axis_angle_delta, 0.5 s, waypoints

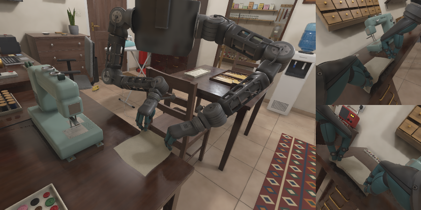R 389 25 47, 23 -7 -97, 94 -23 24, 0, tips 14 39 125, 22 51 126, 4 51 126, -12 47 122. L 454 152 45, -3 -32 -95, -54 80 -26, 0, tips 15 -42 126, 21 -54 127, 4 -48 126, -12 -47 122. Camera 998 200 512, -87 -18 -47, -24 97 8

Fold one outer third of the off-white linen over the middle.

right position: 0.0 -0.1 0.0; rotation: -0.87 0.43 0.24 0.1; thumb: 0.2 1.6 -0.5; index: -0.2 -1.0 -0.4; middle: 0.0 -0.4 -0.2; ring: 0.0 0.0 0.0
left position: 0.1 0.2 -0.1; rotation: 0.79 -0.60 0.07 0.5; thumb: 0.1 -1.7 -0.6; index: -0.1 1.4 -0.4; middle: 0.0 0.4 -0.2; ring: 0.0 -0.1 0.0
